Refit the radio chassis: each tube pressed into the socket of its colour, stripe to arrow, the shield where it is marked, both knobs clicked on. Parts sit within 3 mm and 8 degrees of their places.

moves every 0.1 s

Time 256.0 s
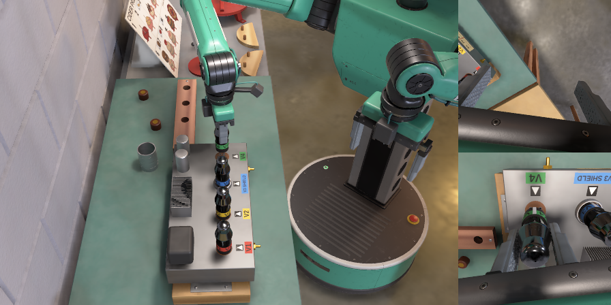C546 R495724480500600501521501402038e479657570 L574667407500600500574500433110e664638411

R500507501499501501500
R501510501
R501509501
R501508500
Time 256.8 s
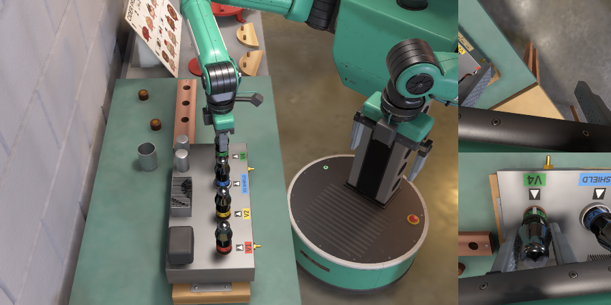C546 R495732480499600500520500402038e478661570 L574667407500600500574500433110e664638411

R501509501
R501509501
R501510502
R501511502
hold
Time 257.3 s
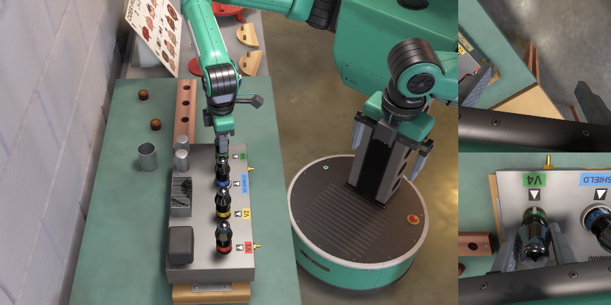C546 R495732480498600501520501402038e478660569 L574667407500600500574500433110e664638411

hold
R501504502
R501498502
R501497502
hold
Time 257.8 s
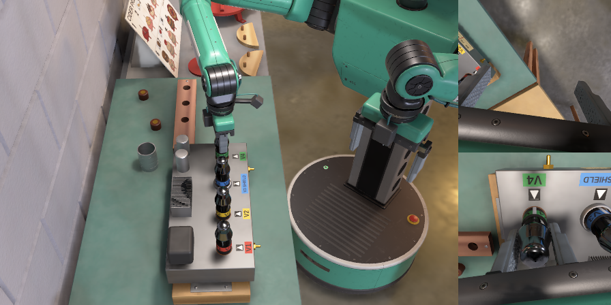C546 R495732480499600501520501402038e478660569 L574668407500600500574500433110e664638411

hold
hold
R501497502500500500518
hold
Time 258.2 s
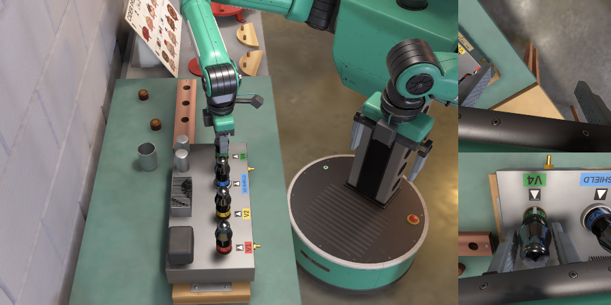C546 R495732480498600501520501402044e478660569 L574667407500600500574500433110e664638411

hold
hold
R500499500
R500494500
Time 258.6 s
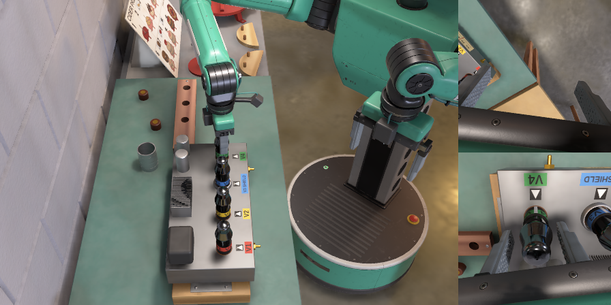C546 R495732481499600501520501402056e478660570 L574667407500600500574500433110e664638411

R501487501
R500476501
R498467502500499500500
R490462504500496500500
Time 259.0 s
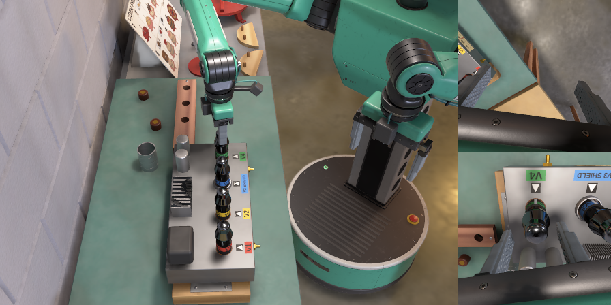C546 R494721481499600501521501402056e479657571 L574667407500600500574500433110e664638411

R481464507500493500500e503490510
R468473511500491500500e501495513
R459484513500489500514e498503514
R454496515500488500500e496509513
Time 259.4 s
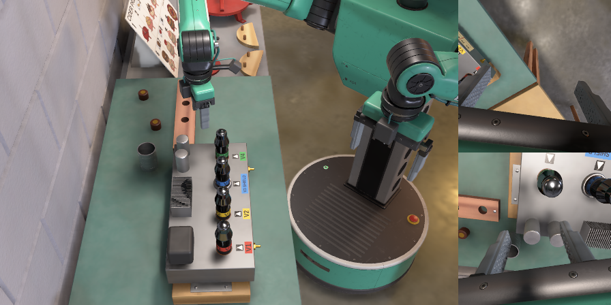C546 R480711485499600500535501406070e479655577 L574667407500600500574500433110e664638411

R453505515500488500500e496511511
R453510515500488500500
R454514515500487500500
R456519515500487501500
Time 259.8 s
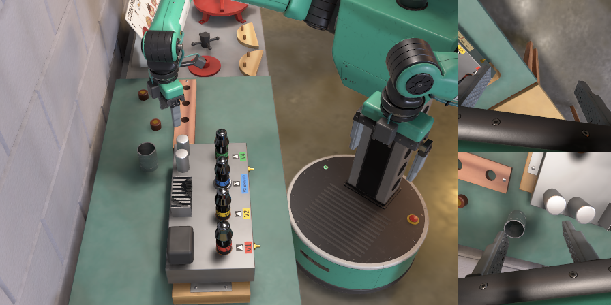C546 R459717491500600501551500414070e477660582 L574667407500600500574500433110e664638411

R459524513500488501500 L501499501
R463530511500488501500
R469535510500488500500e497515498
R476540508500488501500
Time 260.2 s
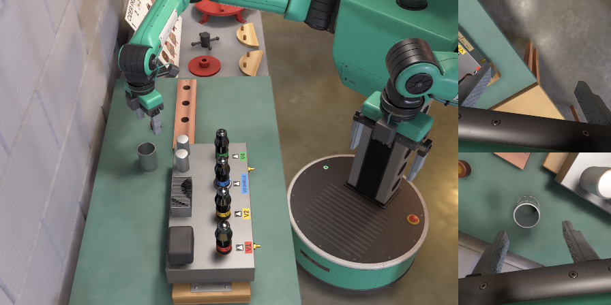C546 R444731496500600501566501425070e475667583 L574667407500600500574500433110e664638411

R483541506500489501500
R491537503500493501500
R496531502500496500500
R499521501
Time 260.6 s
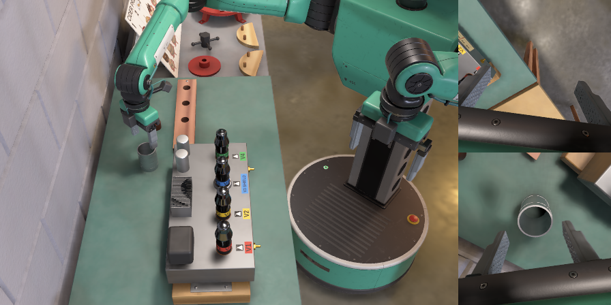C546 R440746497500600501573501432070e474674582 L574667407500600500574500433110e664638411

R501512500
R501504500
hold
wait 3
R502499500
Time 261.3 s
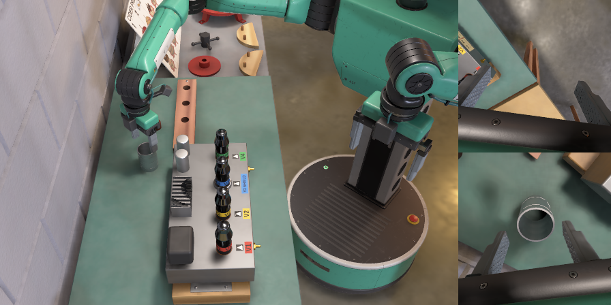C546 R440748497500600501573501432070e474676582 L574667407500600500574500433110e664638411

hold
hold
R501498500
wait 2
R501503500
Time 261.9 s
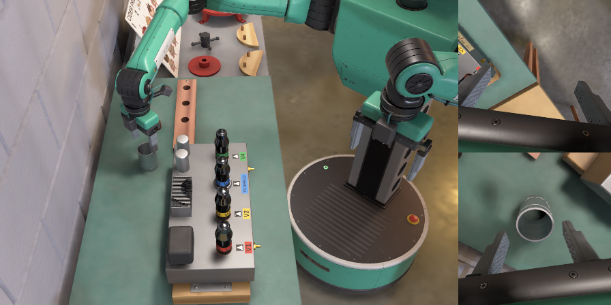C546 R440748497500600501573501432070e474676582 L574667407500600500574500433110e664638411

R501508500
R501515500
R501519500
R501521501e499507493
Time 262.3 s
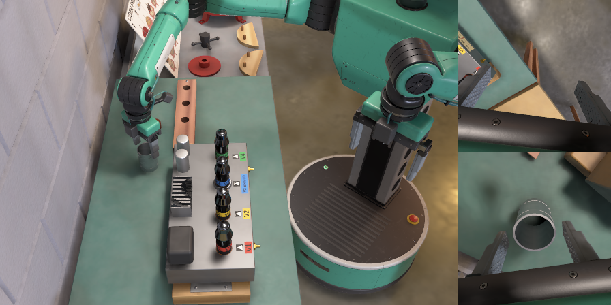C546 R440755497500600501573501432070e474678581 L574667407500600500574500433110e664638411

R501517500
R501512500
R501507501
R501502501
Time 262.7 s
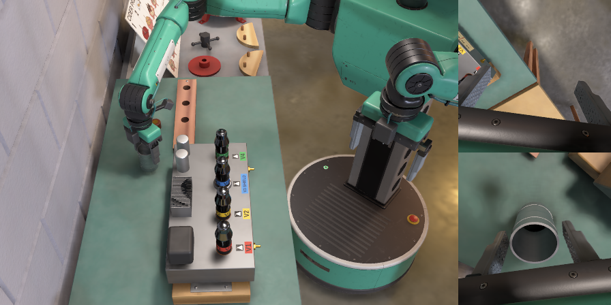C546 R440760497500600501573501432070e473680580 L574667407500600500574500433110e664638411

hold
R501498500500500500460
R501499500500500500460
R501499500500500500460
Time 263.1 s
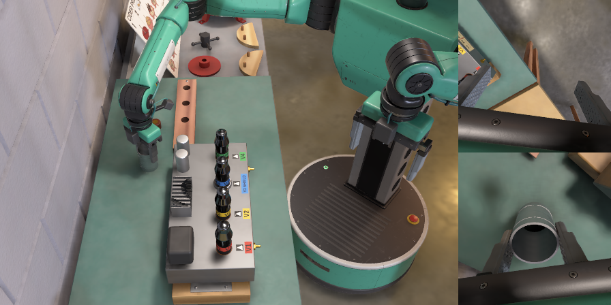C546 R440760497500600501573501432053e473680580 L574667407500600500574500433110e664638411

R501500501500500501490
R501500501500500500490
R501500501499500500490
hold
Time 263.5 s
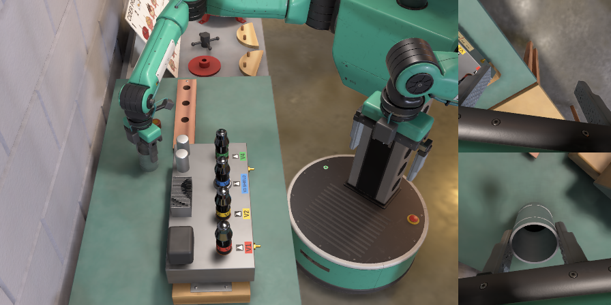C546 R440760497500600501573501432053e473680580 L574667407500600500574500433110e664638411

hold
R501500500500500500500
hold
hold
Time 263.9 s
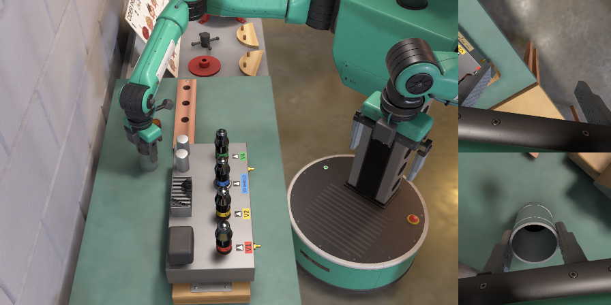C546 R440760497500600501573501432053e473680580 L574667407500600500574500433110e664638411

R501494500
R501487500
R501473500500501500500
R502461500500503500500
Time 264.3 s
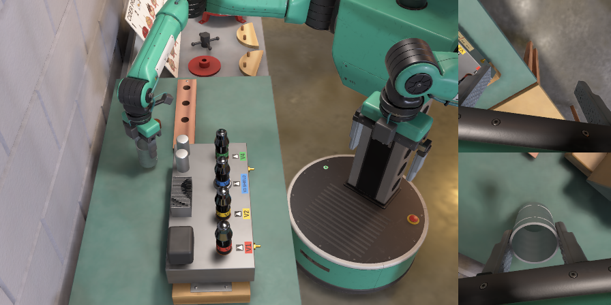C546 R440755497500600501573501431053e473678581 L574667407500600500574500433110e664638411

R504452499500505500500
R507449497500507500500e503478497
R509447494500509500500
R512447492501510500500
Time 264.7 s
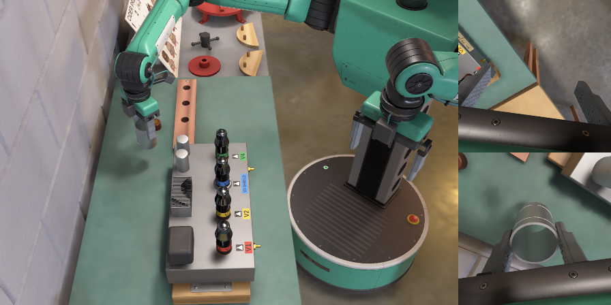C546 R443731495500600501564501423053e475669582 L574667407500600500574500433110e664638411

R516449490501510500500
R520451487500510500500
R525456483500510500500
R530461479500510500500e507479481
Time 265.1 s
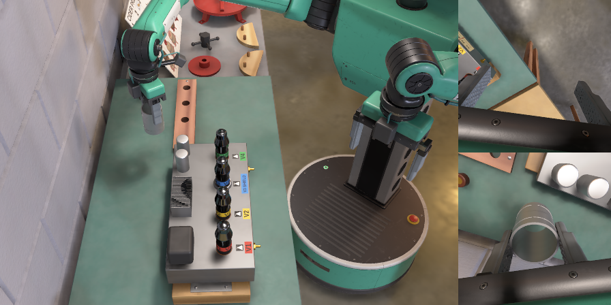C546 R451712489500600501552501414053e477661578 L574667407500600500574500433110e664638411

R535469476500510500500e507480478
R539475473500511500500e507484476
R542483471500510500500e507487473
R543489470500510500500e508489471
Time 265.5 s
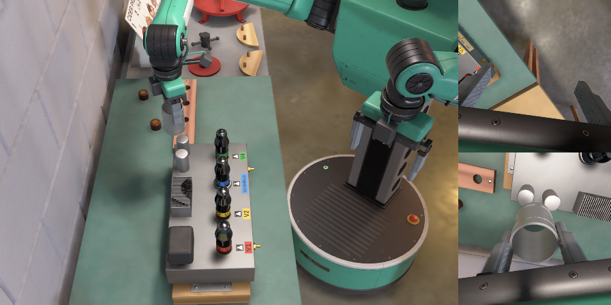C546 R468703477499600501538501408053e480654570 L574667407500600500574500433110e664638411

R544493469500510500500e509490469
R544495469500510500500e510491468
R543496470500509500500e511492468
R542497471499508500500e511495468
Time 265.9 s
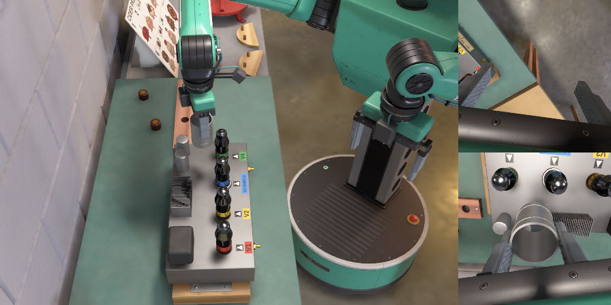C546 R486701463499600501524502403053e484649557 L574667407500600500574500433110e664638411

R535500476499506500500e510497473
R528503481e509498476
R516506489500501499500
R507507496
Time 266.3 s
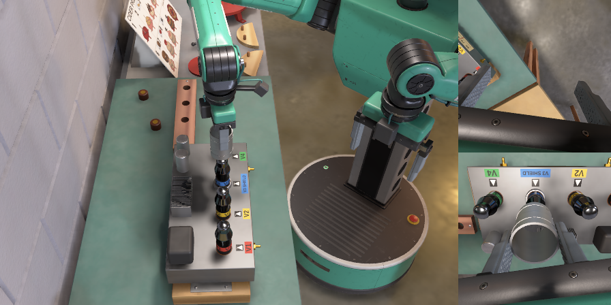C546 R495703456499600501520501402053e488648548 L574667407500600500574500433110e664638411

R502505500
hold
hold
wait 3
R500500502
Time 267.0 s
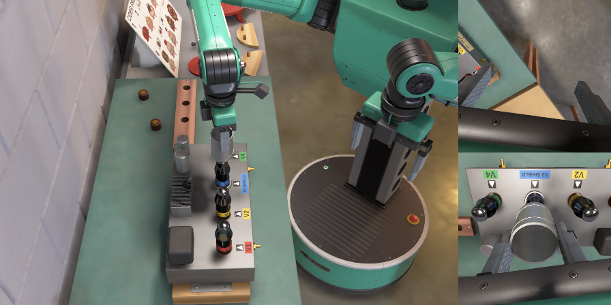C546 R496704456499600501520501402053e488648548 L574667407500600500574500433110e664638411

hold
hold
hold
R500502501
R499508501
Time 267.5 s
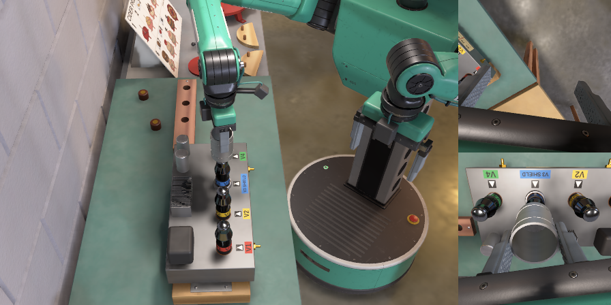C546 R496705456499600501520501402053e487649548 L574667407500600500574500433110e664638411

R499518501
R500527501
R500531501
R500531501
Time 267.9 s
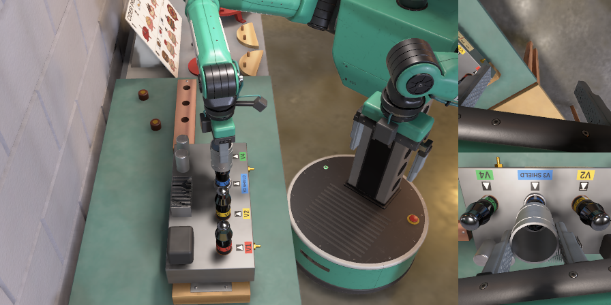C546 R495715456499600501520501402053e486653548 L574667407500600500574500433110e664638411

R501530501
R501527501e498510496
R501523501
R501517501
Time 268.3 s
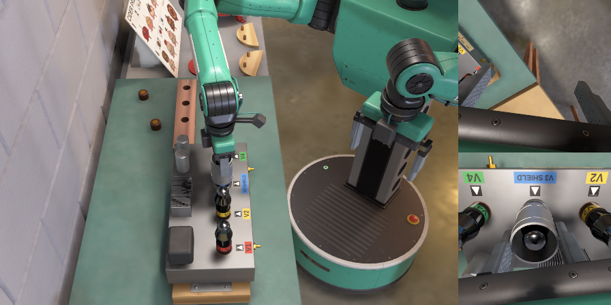C546 R495726456499600501520501402053e484658547 L574667407500600500574500433110e664638411

R500513501
R500510501
R501509501
R500509501
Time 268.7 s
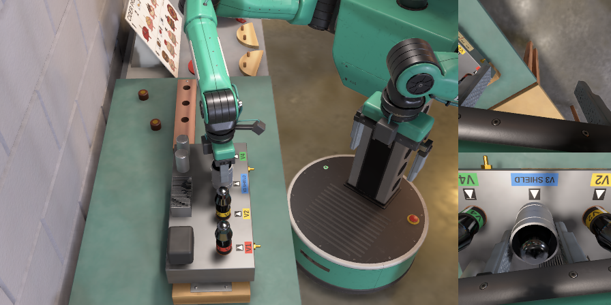C546 R495732456499600501520501402053e484660546 L574667407500600500574500433110e664638411

R500510501500500500500
R500510501
hold
hold
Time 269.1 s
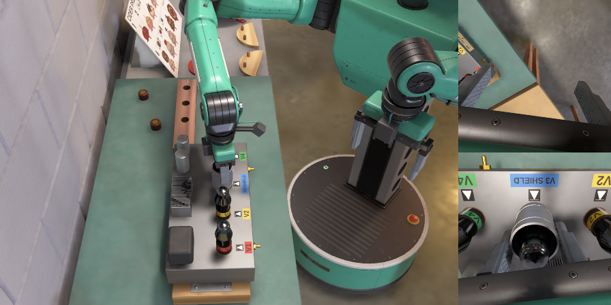C546 R495733456499600501520501402053e484661546 L574667407500600500574500433110e664638411

R500505502
R500501502500500500517
hold
R500499501
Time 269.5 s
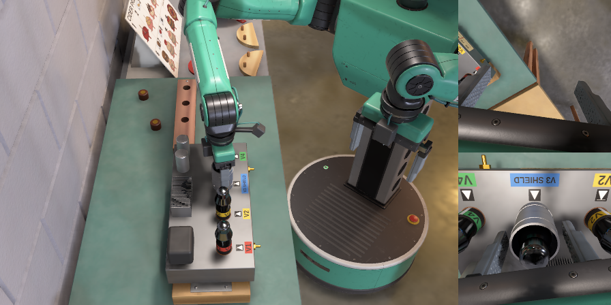C546 R495734456499600501521501402070e483661546 L574668407500600500574500433110e664638411

hold
R501496501
R501493501
R501487501
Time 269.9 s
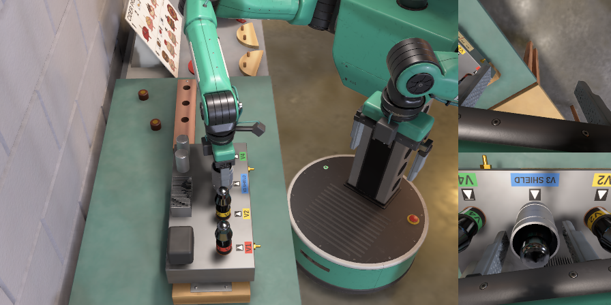C546 R495732456499600501521501402070e484661546 L574667407500600500574500433110e664638411

R506477502
R511468504500501499500
R514463511499503498500e502483510
R512464519498506497500e499483520
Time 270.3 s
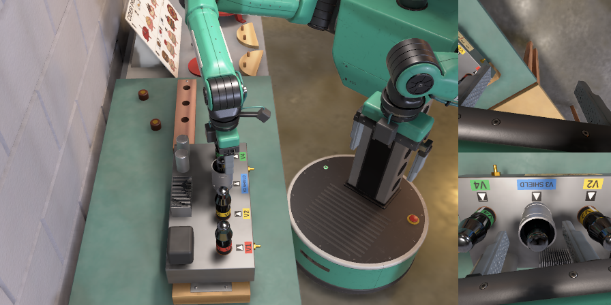C546 R499721458501600500519500402070e484655549 L574667407500600500574500433110e664638411

R503471531498510495500e493492533
R491481540497512492484e489500545
R480491544496514491500
R474498544496515491500
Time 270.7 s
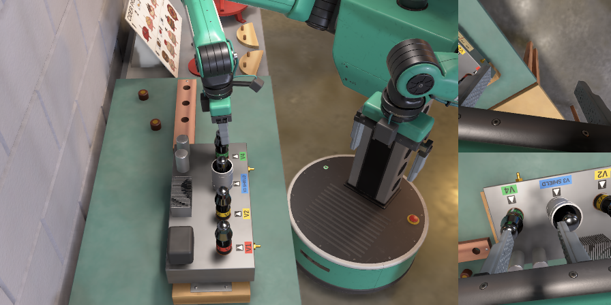C546 R496712472510599494502494400054e480653568 L574667407500600500574500433110e664638411

R472503543497516491500
R470507542497516490500
R470509540496515491500e497518549
R469510540496516491500
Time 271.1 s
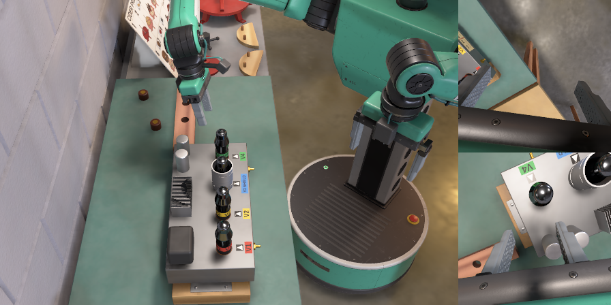C546 R485714488520597487480491402054e477662591 L574667407500600500574500433110e664638411

R469510538496516491500
R468512538496516491500
R468512537497515491500
R468513538497515491500
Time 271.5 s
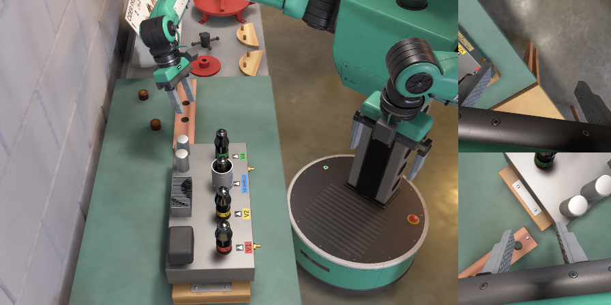C546 R470720506529592474454490412054e479671610 L574667407500600500574500433110e664638411

R469514537496515491500e509517533
R469516536496516491500e510514530
R470518535496516491500
R471522534496516492500
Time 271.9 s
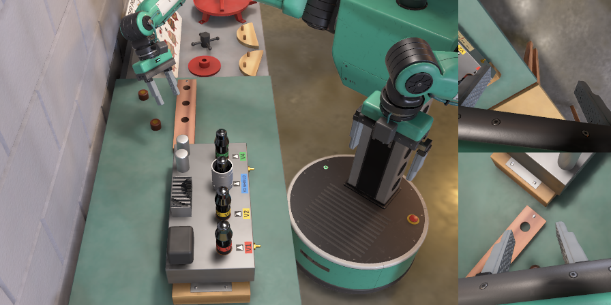C546 R457727521534586461434492425054e483678624 L574667407500600500574500433110e664638411

R472527532497516492500
R475532529497515491500
R479537524497513492500
R483540518497511494500
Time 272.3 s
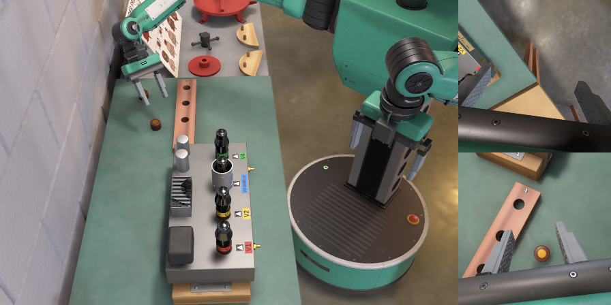C546 R447739533535580451420498440054e486684631 L574667407500600500574500433110e664638411

R489538512498507497500
R495533507499504499500
R499522502
R501513501500501500500
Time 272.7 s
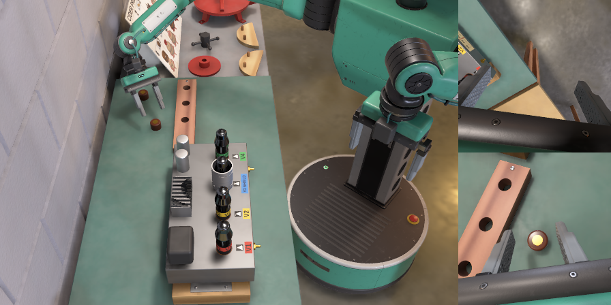C546 R442755537534577446415500447054e486687631 L574667407500600500574500433110e664638411

R501505500
hold
hold
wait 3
R502498499
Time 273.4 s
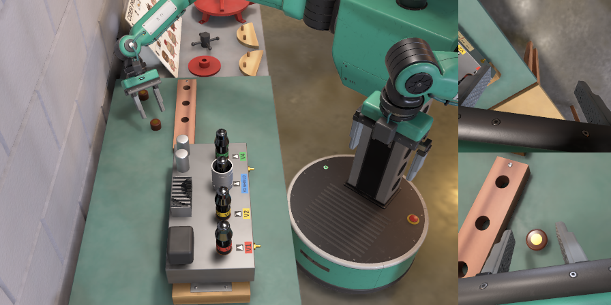C546 R442757537534577446415500448054e486687631 L574667407500600500574500433110e664638411

hold
R502498499
hold
hold
R501502501
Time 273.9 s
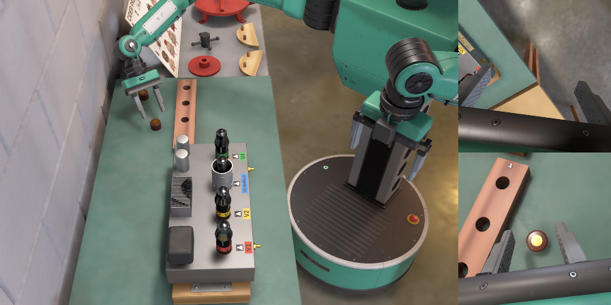C546 R442757537534577446415500448054e486687631 L574667407500600500574500433110e664638411

R502507501e497497494 Le498500500
R502514501e496498493
R501519500
R502521501
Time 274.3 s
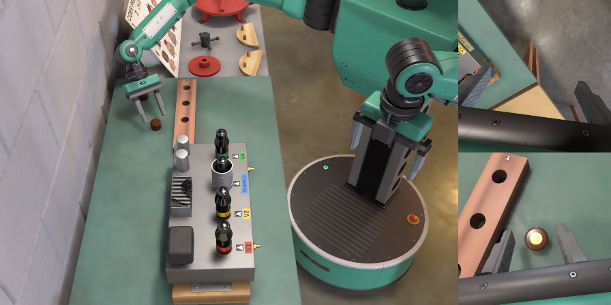C546 R443763537534577446415500448054e485687629 L574667407500600500574500433110e664638412

R502517500
R502511500
R501506500
R501502501
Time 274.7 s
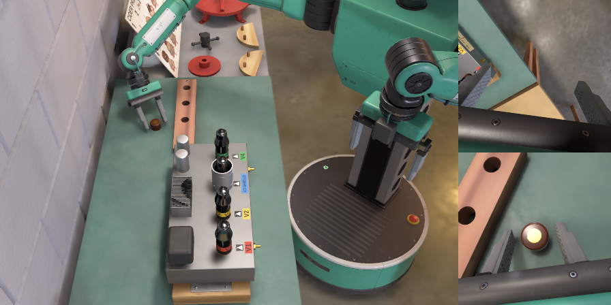C546 R443769537534577446415500448054e484688628 L574667407500600500574500433110e664638412

R501500500
hold
R501499500500500500460
R501499500500500500460
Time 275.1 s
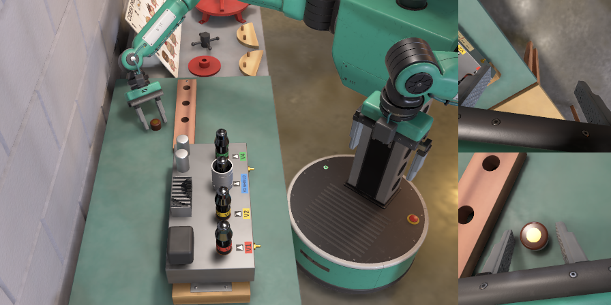C546 R443769537534577446415500448048e484688628 L574667407500600500574500433110e664638412

R501499500500500500460
R501498500500500500490
R501498500500500500490
R501498500500500500490
hold
R502499500
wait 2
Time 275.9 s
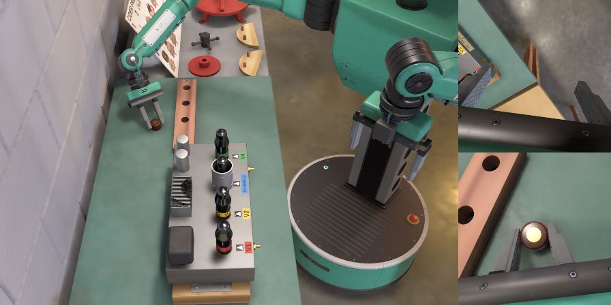C546 R443769537534577446415501448034e484688627 L574667407500600500574500433110e664638412

hold
R501493500
R502485500
R505473498501499502500
R510465495502497504500
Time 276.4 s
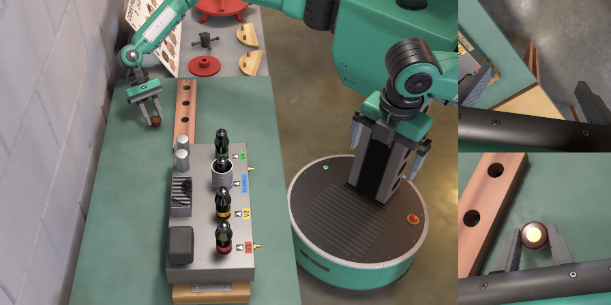C546 R443764537533577446415500447034e485688630 L574667407500600500574500433110e664638412

R518461489505495508500
R524465485507494512500
R528471482507492514500
R530479482508491514500
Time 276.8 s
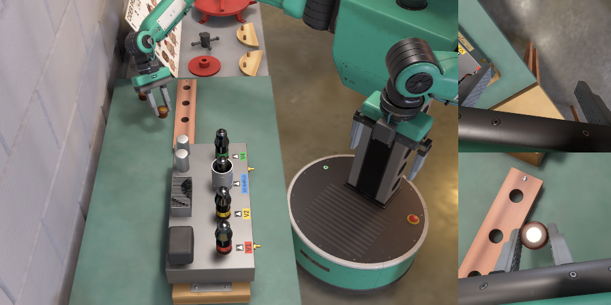C546 R452750531525586456421492440034e487685633 L574667407500600500574500433110e664638412

R530485482508492514500
R530487481508492515500e493489486
R531489480508491514500e491487482
R532490479508491515500e490485479
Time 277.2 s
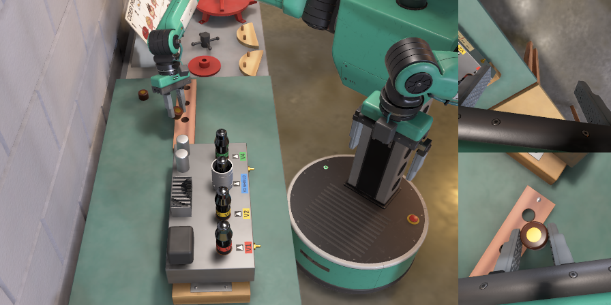C546 R464744523510594469432484429034e485681629 L574667407500600500574500433110e663638412

R533493479508492515500
R532493480508492514500
R532493480508491514500
R532492479508491515500
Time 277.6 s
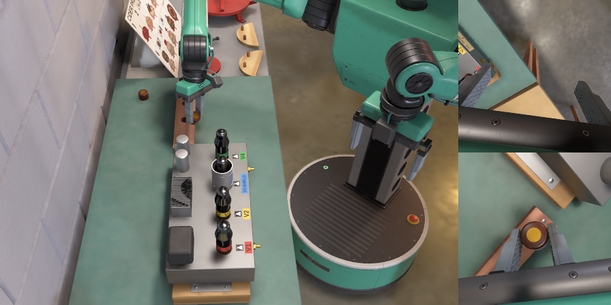C546 R475742515495598479443480420034e480675617 L574667407500600500574500433110e663638412

R532492479508492515500
R531492479508492514500
R531492479508491514500
R531492479508491515500e497474441
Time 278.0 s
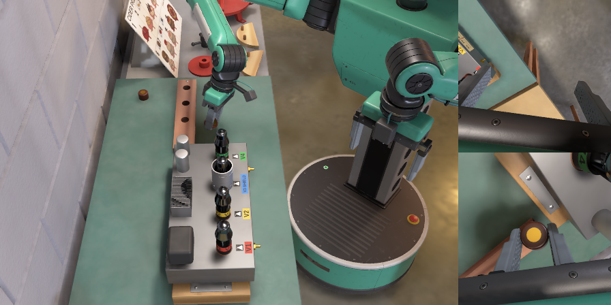C546 R490738505473596489461479410034e477666597 L574667407500600500574500433110e663638412

R531492479508492515500
R532491479508492515500
R531492479508492514500
R531491479508492514500
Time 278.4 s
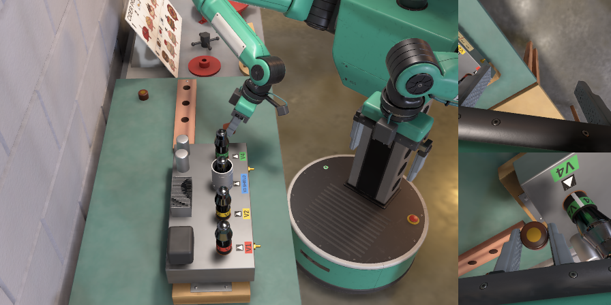C546 R501735497456590495474482405034e479656571 L574667407500600500574500433110e664638412

R531492478508491515500
R531493478508491515500e527482432
R531495477508492515500
R531497476508492514500
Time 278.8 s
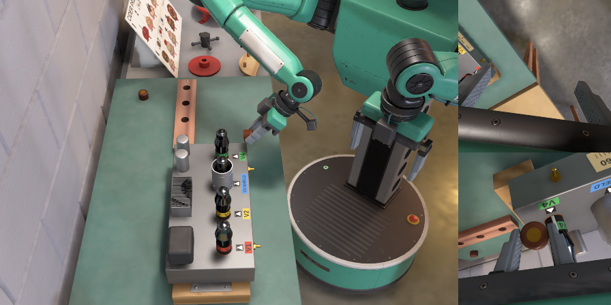C546 R513732487438578499489490401034e490649543 L574667407500600500574500433110e664638412

R530505476507492513500
R526513478506494511500
R517521483504496508500
R507524489502497504500
